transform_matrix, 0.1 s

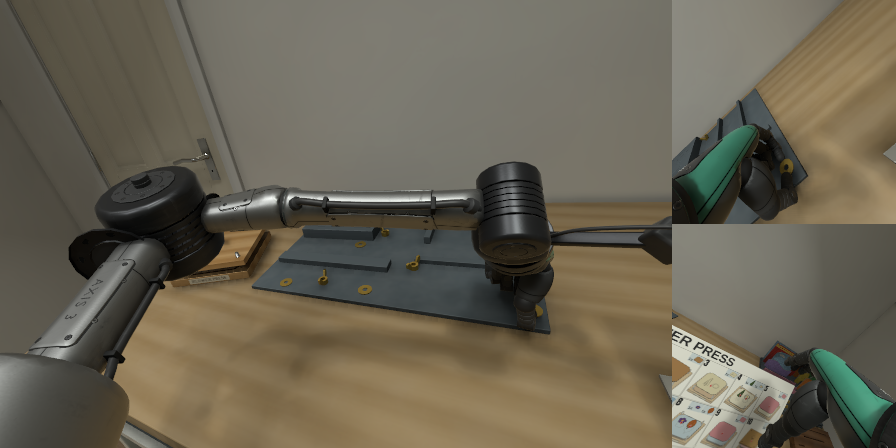R 450 -341 338, 43 0 -91, 91 0 43, 96, tips 15 -12 123, 21 106 124, 4 106 125, -13 107 122, -28 104 102. L 584 97 11, 0 0 -100, -100 -8 0, 8, tips 18 -30 107, 18 -62 108, 6 -43 70, -10 -40 62, -21 -40 56. Base. Head 39 11. Camera 218 58 331, 66 62 -42, 60 -78 -20
right matrix: 0.004 0.905 0.425 0.450 1.000 -0.003 -0.003 -0.341 -0.002 0.425 -0.905 0.338; gripper: 0.096; thumb: 0.015 -0.012 0.123; index: 0.021 0.106 0.124; middle: 0.004 0.106 0.125; ring: -0.013 0.107 0.122; little: -0.028 0.104 0.102
left matrix: 0.081 -0.997 0.005 0.584 -0.997 -0.081 -0.004 0.097 0.005 -0.004 -1.000 0.011; gripper: 0.008; thumb: 0.018 -0.030 0.107; index: 0.018 -0.062 0.108; middle: 0.006 -0.043 0.070; ring: -0.010 -0.040 0.062; little: -0.021 -0.040 0.056
base: 0.000 0.000 0.000
head: 0.680 0.193

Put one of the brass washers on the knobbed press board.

right matrix: 0.004 0.905 0.426 0.449 1.000 -0.003 -0.003 -0.341 -0.002 0.426 -0.905 0.338
left matrix: 0.081 -0.997 0.005 0.584 -0.997 -0.081 -0.003 0.097 0.004 -0.005 -1.000 0.029; gripper: 0.000; thumb: 0.018 -0.033 0.105; index: 0.019 -0.057 0.106; middle: 0.006 -0.043 0.068; ring: -0.010 -0.040 0.060; little: -0.021 -0.040 0.055
head: 0.679 0.193
